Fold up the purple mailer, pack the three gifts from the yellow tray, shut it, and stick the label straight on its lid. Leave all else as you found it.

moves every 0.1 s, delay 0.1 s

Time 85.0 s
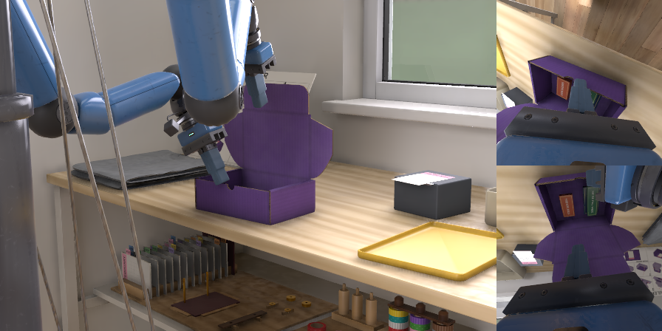C511 R503541647521592534418498558000e482531561 L481582643540590481433543561000e406537594

R539502457514475493500
R541511464512478494500
R542522475510481495500 L499509499
R541534491506489496500
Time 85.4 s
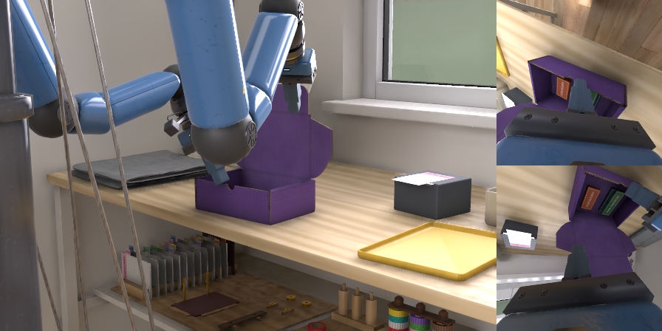C511 R518542630513582556404497527000e486541536 L481582643540590481433542561000e406537594

R540543506502496498500
R540544519
R539539527
R533529530
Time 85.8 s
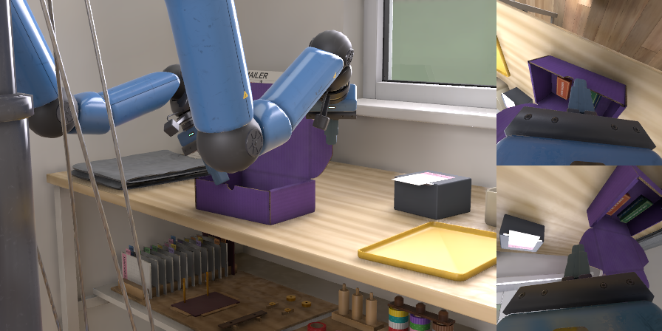C511 R539559629508576564401500512000e489542532 L481582643540590481433543561000e406537594

R524519528
R514510518
R505504508
R501501504
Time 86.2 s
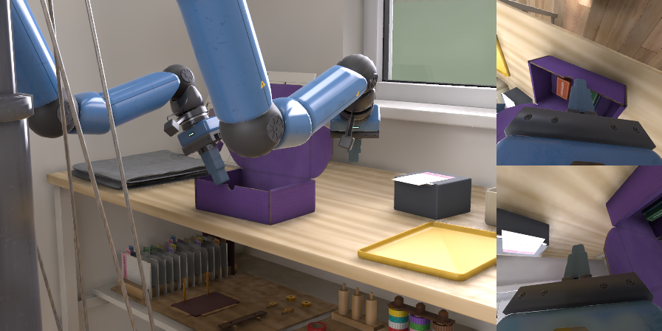C511 R550568640508577564401500512000e497538540 L481582643540590481433543561000e405537594

hold
hold
hold
hold
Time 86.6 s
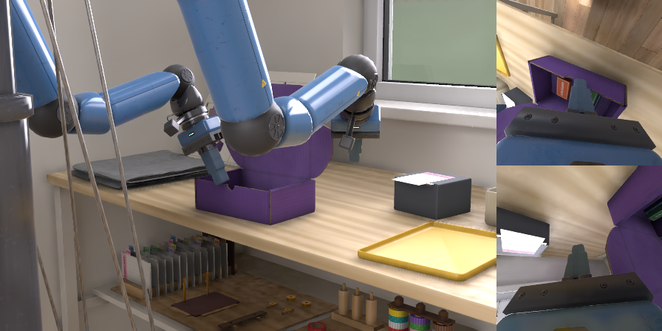C511 R550569640508577564401500513000e497538541 L481582643540590481433543561000e406537594

hold
R501502502
hold
R501501502
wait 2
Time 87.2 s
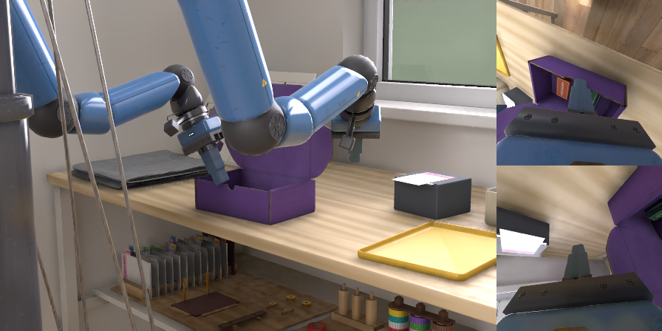C511 R550569640508577564401500513000e497538541 L481582643540590481433543561000e406537594

R500485500
R500468500
R501455500
R501448499
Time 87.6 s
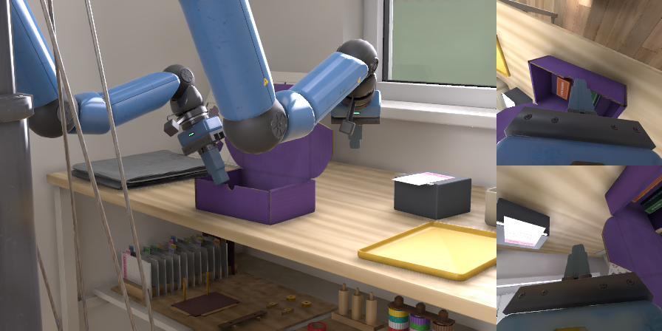C511 R550559640508577564401500513000e498537542 L481582643540590481433543561000e406537594

R500445499
R498446501499501501500
R489452509496505502500
R478460518492510504500
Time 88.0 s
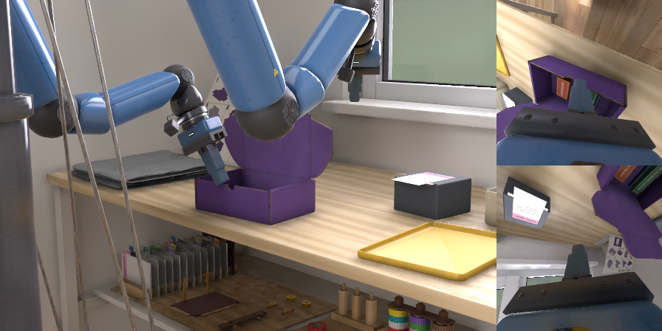C511 R549537639508577563401500514000e503533548 L481582643540590481433543561000e406537594

R467475526488515506500
R460489532486518506500
R457496533485519506500
R457498533486519507500
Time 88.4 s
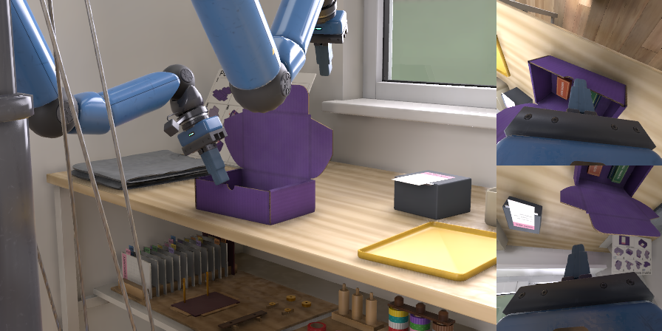C511 R533525651515588545408496538000e500524565 L481582643540590481433543561000e406537594

R457498533488519507500
R459499531489518506500
R469507524490514505500
R481515515492509504500
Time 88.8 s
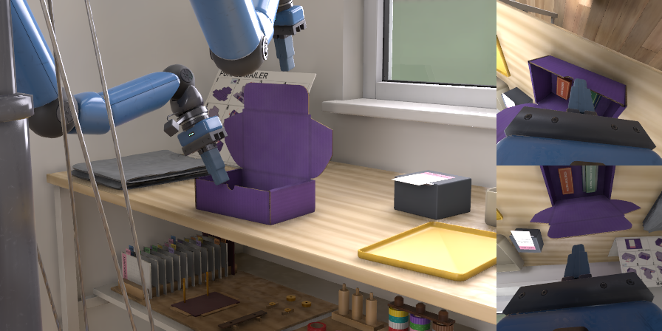C511 R514524664516596523422498563000e492510583 L481582643540590481433543561000e406537594

R492513507495504503500
R498506503
R500502501500500500500
hold
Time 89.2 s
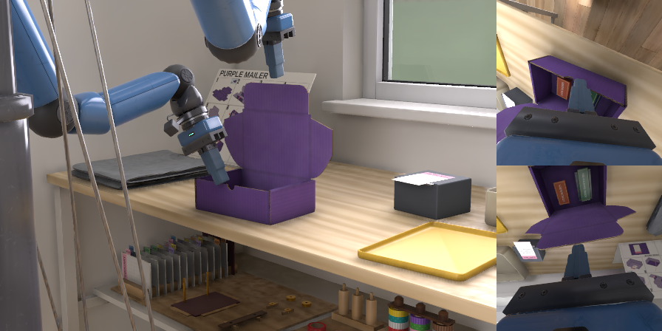C511 R511528667514598515426500567000e489505587 L481582643540590481433543561000e406537594

hold
hold
R500508500
R498514498
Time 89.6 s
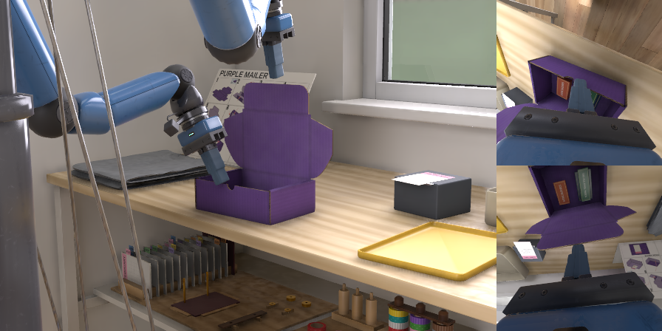C511 R511529667514598516426500567000e489505587 L481582643540590481433543561000e406537594

R497512498
R497507497
R495506495500500500500
R493507494501500499500
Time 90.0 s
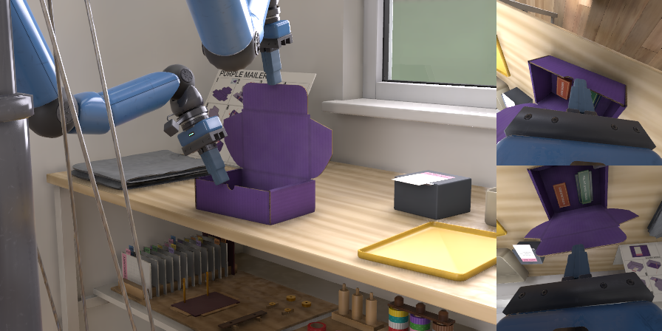C511 R509532665515598516426500567000e488508585 L481582643540590481433543561000e406537595

R492508492502500498500
R491509491502500498500
R490510490502500498500
R490512490502500498500
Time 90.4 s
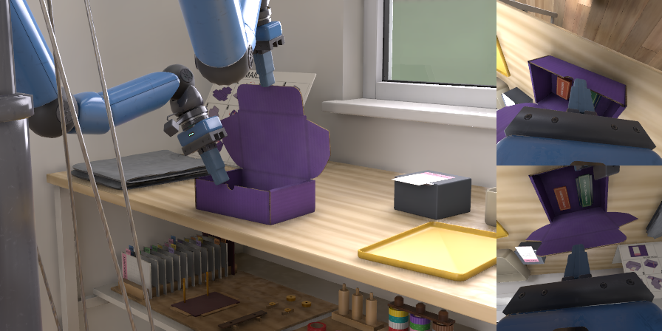C511 R505532660518596520426500568000e485514581 L481582643540590481433543561000e406537594

R489515489502500498500
R488519488502500498500
R489526489501500499500
R492533492
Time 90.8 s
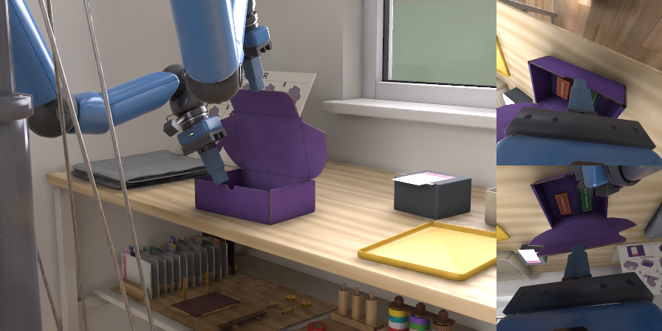C511 R500534655522595525426499568000e481521574 L481582643540590482433542561000e406537594

R496536496
R499533500
R502531503
R505529506
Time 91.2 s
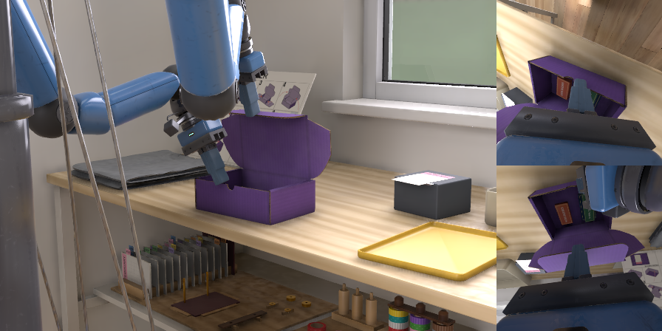C511 R497548652522595524426500568000e479527567 L481582643540590481433543561000e405538594

R509526510
R510521512
R507512509
R502503503
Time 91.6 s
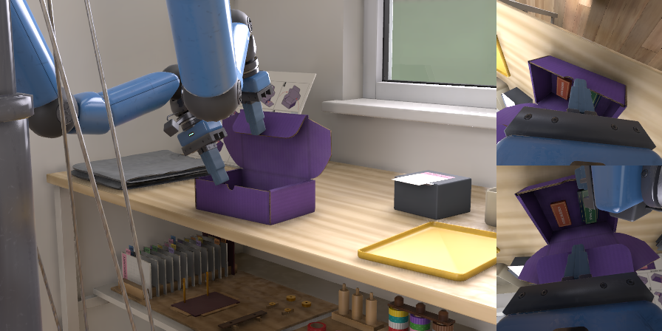C511 R500557655522595524426499568000e480528566 L481582643540590481433543561000e406537594

R495490495
R489477489
R492468492
R498466498
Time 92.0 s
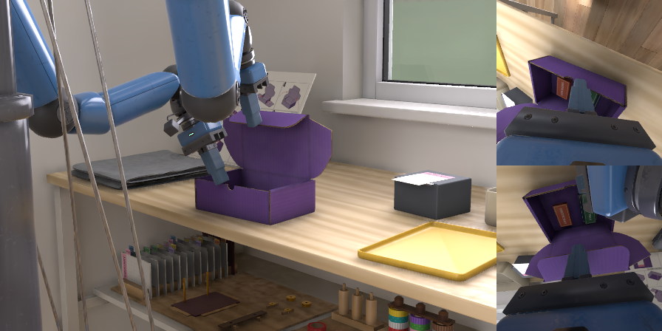C511 R498551653522595524426499568000e480528566 L481582643540590481433543561000e406537594

R501477501
R501491502
hold
hold
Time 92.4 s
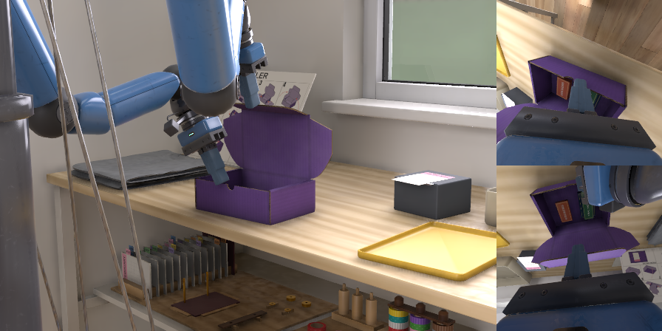C511 R498542652521595524426499568000e480526569 L481582643540590481433543561000e406537594

hold
R505496485502499499500
R511492469504496498500
R523495464507487497500
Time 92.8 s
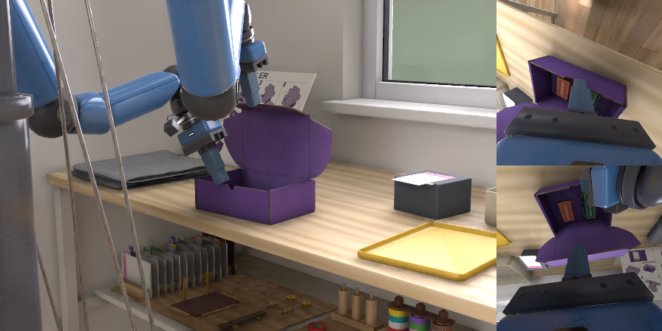C511 R499541648522594527425499567000e480527567 L481582643540590481433543561000e406537594

R534500465510478495500
R539504467513474493500
R539506470514473492500
R541514476513476493500
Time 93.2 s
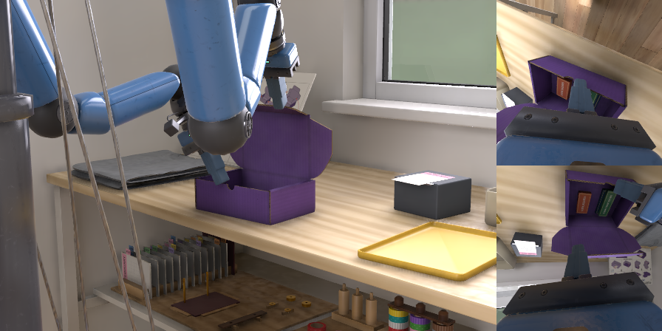C511 R511540634518587546410497543000e484538546 L481582643540590481433543561000e406537594

R543525483511480494500
R542536495507488497500
R540543508503495499500
R539543520
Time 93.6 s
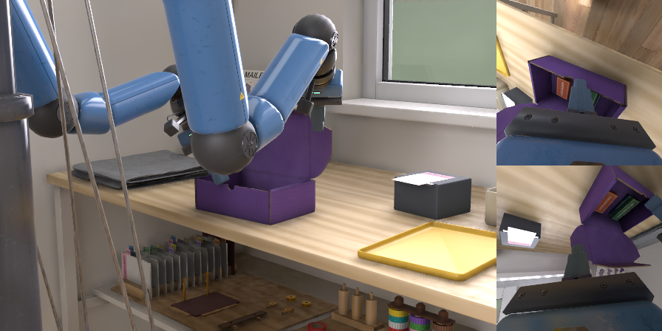C511 R532553626508576564401499513000e486543530 L481582643540590481433543561000e406537594

R538538527
R533529529
R525519527
R514510518
